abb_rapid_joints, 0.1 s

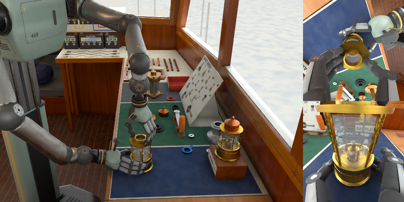R joints 40 23 -115 64 46 -6 151, 574 -5 33, 75 61 -26, 65 -75 10, 88, tips 0 -54 145, 23 74 147, 0 52 146, -23 49 146. L joints 80 2 -102 60 -75 -3 148, 578 1 153, 0 1 -100, -100 2 0, 52, tips 0 35 145, 23 -34 146, 0 -34 146, -23 -33 146. Torso joints 912. Base. Camera 1066 -861 810, -40 80 -45, 89 45 0
T_ROB_R: MoveAbsJ [40.0,22.5,-114.5,64.0,45.8,-5.7,151.0], vmax, fine, tool0;
T_ROB_R: g_MoveTo 87.8;
T_ROB_R: Set_thumb [0.0,-53.8,145.4];
T_ROB_R: Set_index [23.0,74.1,146.7];
T_ROB_R: Set_middle [0.0,51.7,146.4];
T_ROB_R: Set_ring [-23.0,49.4,145.9];
T_ROB_L: MoveAbsJ [80.3,1.8,-102.1,59.6,-74.8,-2.6,147.6], vmax, fine, tool0;
T_ROB_L: g_MoveTo 51.8;
T_ROB_L: Set_thumb [0.0,35.1,144.6];
T_ROB_L: Set_index [23.0,-34.0,146.4];
T_ROB_L: Set_middle [0.0,-34.4,146.4];
T_ROB_L: Set_ring [-23.0,-33.3,146.5];
Set_torso [912.3];
Set_base [0.0,0.0,0.0];

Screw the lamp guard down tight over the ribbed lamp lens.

T_ROB_R: MoveAbsJ [40.0,22.5,-114.5,63.9,45.8,-5.6,151.3], vmax, fine, tool0;
T_ROB_R: g_MoveTo 72.9;
T_ROB_R: Set_thumb [0.0,-33.1,144.5];
T_ROB_R: Set_index [23.0,73.4,146.9];
T_ROB_R: Set_middle [0.0,38.9,146.7];
T_ROB_R: Set_ring [-23.0,32.2,145.1];
T_ROB_L: MoveAbsJ [80.2,1.8,-102.5,59.5,-74.5,-2.4,146.0], vmax, fine, tool0;
T_ROB_L: g_MoveTo 28.4;
T_ROB_L: Set_thumb [0.0,23.1,144.6];
T_ROB_L: Set_index [23.0,-21.9,146.4];
T_ROB_L: Set_middle [0.0,-22.3,146.4];
T_ROB_L: Set_ring [-23.0,-21.2,146.5];
Set_base [0.1,-0.1,0.0];
